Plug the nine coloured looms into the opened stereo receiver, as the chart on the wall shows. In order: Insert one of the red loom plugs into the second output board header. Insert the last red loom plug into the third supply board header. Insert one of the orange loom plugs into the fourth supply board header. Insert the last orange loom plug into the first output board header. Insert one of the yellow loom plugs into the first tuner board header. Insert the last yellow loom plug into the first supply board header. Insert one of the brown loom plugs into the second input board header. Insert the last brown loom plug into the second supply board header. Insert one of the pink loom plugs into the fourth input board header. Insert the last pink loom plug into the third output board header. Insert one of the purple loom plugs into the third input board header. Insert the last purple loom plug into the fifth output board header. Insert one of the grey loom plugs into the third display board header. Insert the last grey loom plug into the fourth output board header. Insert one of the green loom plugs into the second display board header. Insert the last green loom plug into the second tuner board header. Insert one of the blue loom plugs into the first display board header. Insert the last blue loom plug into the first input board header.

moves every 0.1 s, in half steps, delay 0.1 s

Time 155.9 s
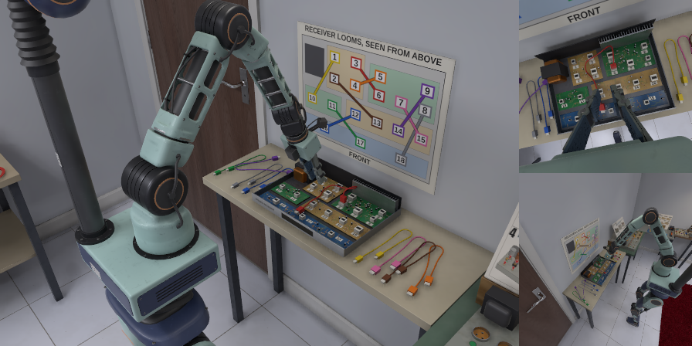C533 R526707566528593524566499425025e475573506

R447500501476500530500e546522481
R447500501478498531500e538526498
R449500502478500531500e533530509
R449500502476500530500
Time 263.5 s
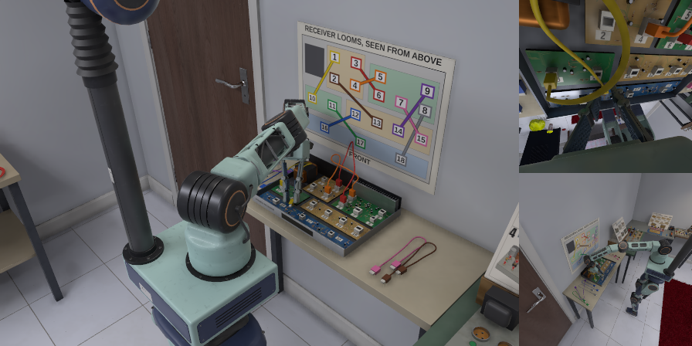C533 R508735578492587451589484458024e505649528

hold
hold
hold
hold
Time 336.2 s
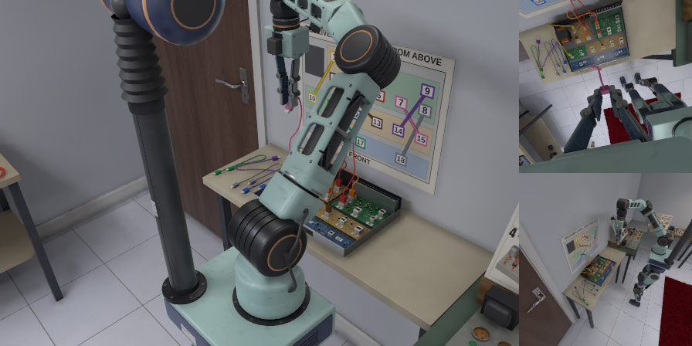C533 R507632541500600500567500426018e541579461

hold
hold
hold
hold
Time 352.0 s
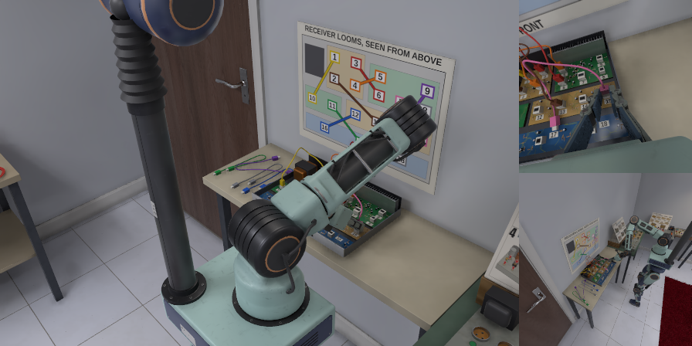C533 R553733534553570548567500426018e563617468

Re506514499
hold
hold
hold
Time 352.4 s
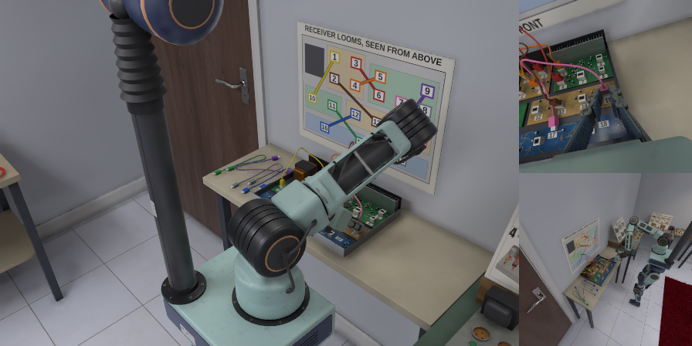C533 R553734534553569548567500426018e564619468

R502508501
R502500501496500502510
R502500501497500500507
hold
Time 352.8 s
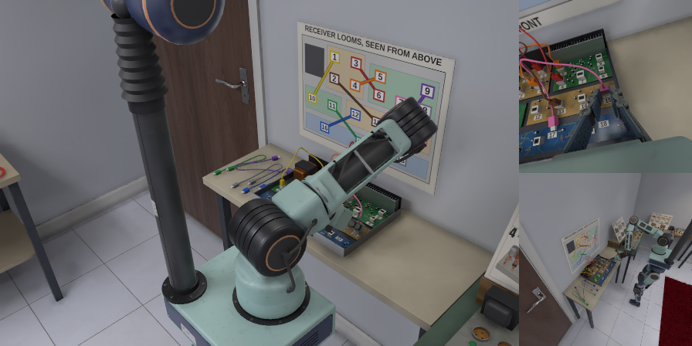C533 R553733535553570547567500426024e564618468

R498498499
R497496498
R488480489
R475460477
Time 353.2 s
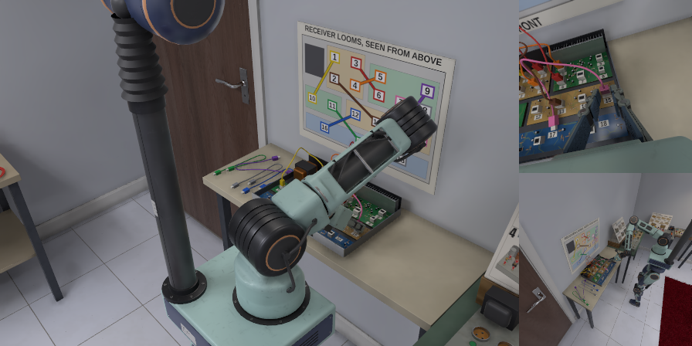C533 R552733534553571547567500426025e563617468

R463440469e491452486
R460430463e487444481
R463422466e483434475
R465422470
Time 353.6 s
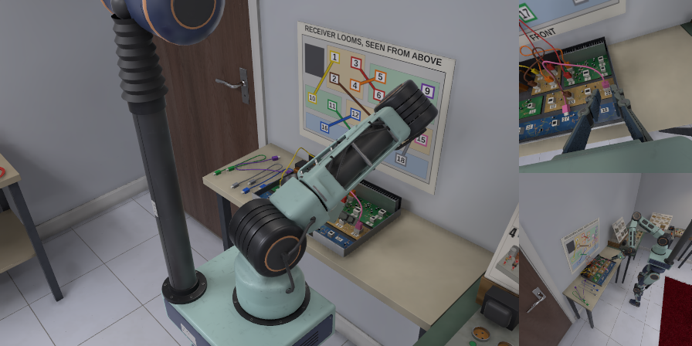C533 R546721528553571548567500426025e561607465

R477430481
R490446493
R500466500
R502482501
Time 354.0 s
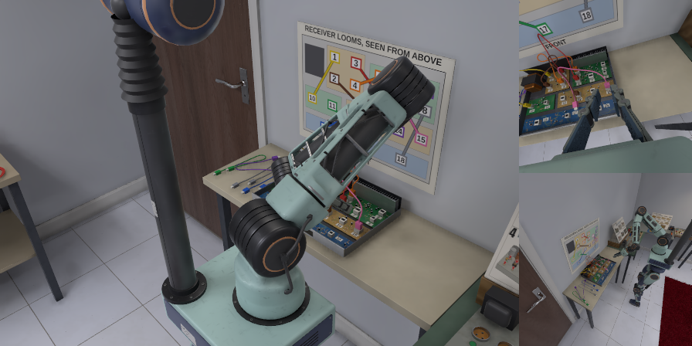C533 R540705524553571547567500426025e556593459

R502492501
hold
R500500500
hold
B500501500
B503506500
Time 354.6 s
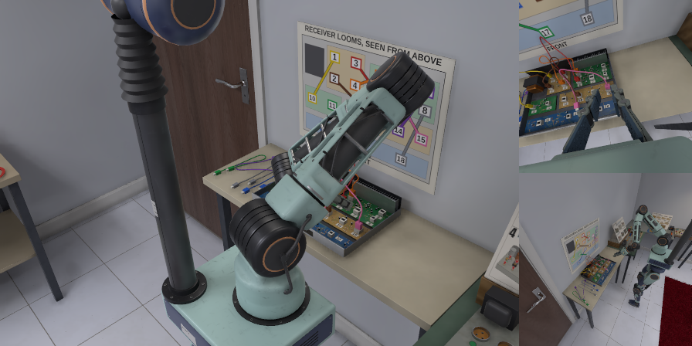C533 R541704524553571547567500426025e555591458

B509513500
B514521500
B516525500
B515525500
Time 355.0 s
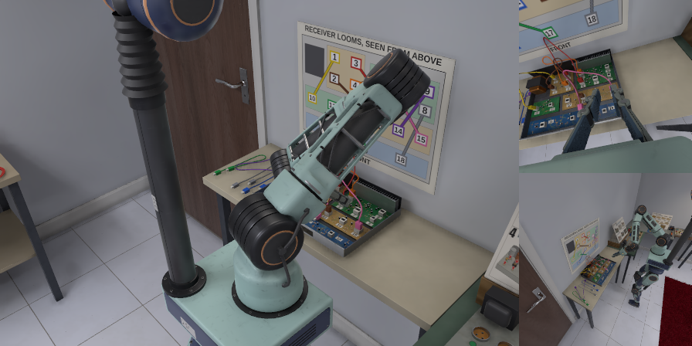C533 R540704528553570547567500426025e555591464

B512520500
B507510500
hold
hold
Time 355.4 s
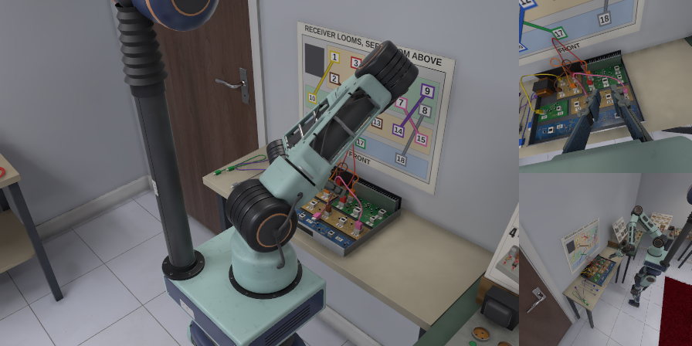C533 R538704540553571547567499426025e553591474

hold
hold
hold
R500500500499500502505
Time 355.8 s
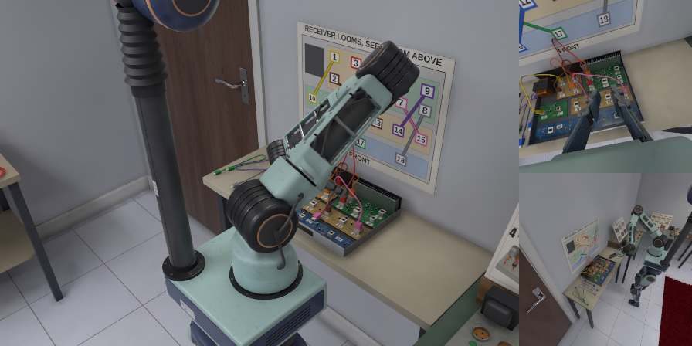C533 R538704539553571547567500426025e553591473

R498504506493502507500
R496510512483502513500
R494514515476502520500
R491514519475504524500
